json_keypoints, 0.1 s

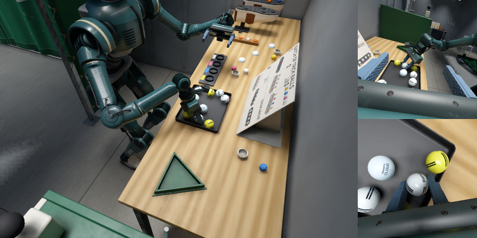R 510 -170 30, 40 5 -92, 62 -75 23, 41. L 480 130 249, 0 -100 -7, -100 -1 3, 110. Base. Camera 690 -840 794, -25 61 -75, 92 38 0
{"right": {"points": [462.3, -175.8, 140.1, 490.9, -146.9, 23.1, 529.0, -192.6, 37.2]}, "left": {"points": [479.6, 250.2, 257.7, 415.2, 130.0, 251.4, 545.1, 130.9, 247.4]}, "base": [0.0, 0.0, 0.000]}

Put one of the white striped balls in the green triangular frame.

{"right": {"points": [463.0, -180.9, 166.0, 493.3, -153.6, 49.6, 528.6, -196.0, 62.7]}, "left": {"points": [479.5, 250.2, 257.8, 415.2, 130.0, 251.4, 545.1, 130.9, 247.5]}, "base": [0.0, 0.2, 0.000]}
